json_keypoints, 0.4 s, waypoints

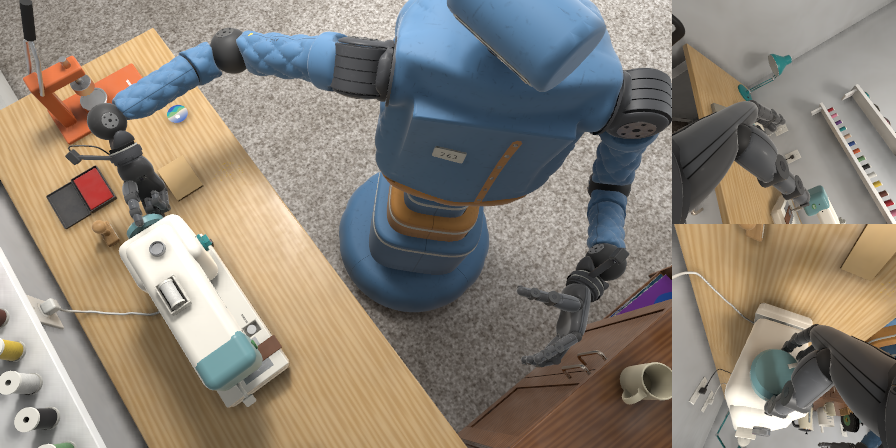R 366 -640 206, 88 47 -3, -13 17 -98, 48, tips 15 2 124, 28 91 126, 6 44 68, -13 40 60. L 467 113 293, 26 -95 17, -97 -25 7, 96, tips 17 13 122, 29 -106 124, 6 -107 125, -18 -107 121. Camera 645 -211 1180, -33 -5 -94, -15 99 0
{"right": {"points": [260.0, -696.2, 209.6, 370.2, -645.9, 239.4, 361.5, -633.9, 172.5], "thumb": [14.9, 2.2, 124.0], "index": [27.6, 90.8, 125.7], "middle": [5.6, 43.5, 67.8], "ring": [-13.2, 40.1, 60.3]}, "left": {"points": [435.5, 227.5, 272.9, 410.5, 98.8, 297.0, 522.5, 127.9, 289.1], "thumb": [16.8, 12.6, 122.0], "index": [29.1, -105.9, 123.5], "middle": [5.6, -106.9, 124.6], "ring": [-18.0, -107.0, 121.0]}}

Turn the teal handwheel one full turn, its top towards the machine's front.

{"right": {"points": [273.0, -715.6, 190.3, 357.6, -632.9, 223.7, 377.2, -651.6, 177.8], "thumb": [18.2, 29.1, 123.0], "index": [25.7, 65.8, 124.5], "middle": [5.6, 43.5, 64.8], "ring": [-13.2, 41.1, 57.3]}, "left": {"points": [435.7, 227.3, 272.8, 410.8, 98.6, 296.9, 522.8, 127.8, 289.1]}}
